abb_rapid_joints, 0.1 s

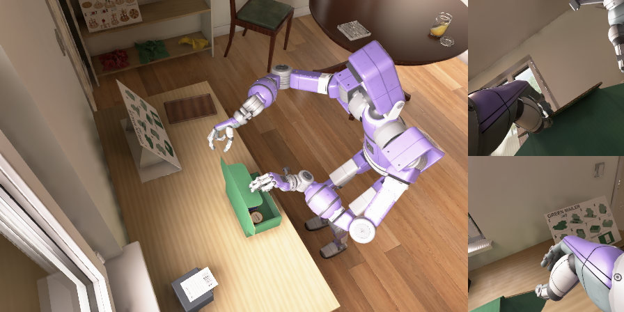R joints 98 53 -62 102 45 -60 102, 662 -190 235, 40 57 -72, 81 -59 -1, 35, tips 15 22 124, 24 72 125, 6 72 125, -10 40 66. L joints 69 26 -68 108 -62 -68 89, 604 29 217, 96 0 -29, -29 0 -96, 1, tips 16 -43 124, 25 -58 126, 4 -60 127, -10 -43 56. Torso joints 389. Base. Camera 969 649 1377, -24 -55 -80, -93 37 3
T_ROB_R: MoveAbsJ [97.8,52.7,-61.7,101.5,44.6,-59.9,101.7], vmax, fine, tool0;
T_ROB_R: g_MoveTo 35.2;
T_ROB_R: Set_thumb [14.9,21.9,124.2];
T_ROB_R: Set_index [23.7,72.1,125.5];
T_ROB_R: Set_middle [6.5,72.1,125.1];
T_ROB_R: Set_ring [-10.0,40.0,66.3];
T_ROB_L: MoveAbsJ [69.0,26.1,-68.1,107.8,-62.4,-68.2,89.5], vmax, fine, tool0;
T_ROB_L: g_MoveTo 1.4;
T_ROB_L: Set_thumb [16.2,-42.6,123.6];
T_ROB_L: Set_index [25.0,-58.1,126.0];
T_ROB_L: Set_middle [3.9,-59.9,127.1];
T_ROB_L: Set_ring [-9.9,-43.0,55.8];
Set_torso [388.8];
Set_base [0.0,0.0,0.0];

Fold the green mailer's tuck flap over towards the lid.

T_ROB_R: MoveAbsJ [97.9,52.5,-61.7,101.2,44.7,-59.9,101.5], vmax, fine, tool0;
T_ROB_R: g_MoveTo 35.5;
T_ROB_R: Set_thumb [15.0,21.7,124.2];
T_ROB_R: Set_index [23.8,71.5,125.5];
T_ROB_R: Set_middle [6.4,72.3,125.1];
T_ROB_R: Set_ring [-10.0,40.0,66.8];
T_ROB_L: MoveAbsJ [68.9,26.1,-67.9,107.5,-59.9,-67.6,89.0], vmax, fine, tool0;
T_ROB_L: g_MoveTo 0.0;
T_ROB_L: Set_thumb [18.2,-62.6,114.6];
T_ROB_L: Set_index [22.1,-48.1,122.0];
T_ROB_L: Set_middle [4.9,-44.9,120.1];
T_ROB_L: Set_ring [-9.8,-43.0,55.7];
Set_base [-0.1,0.1,0.0];
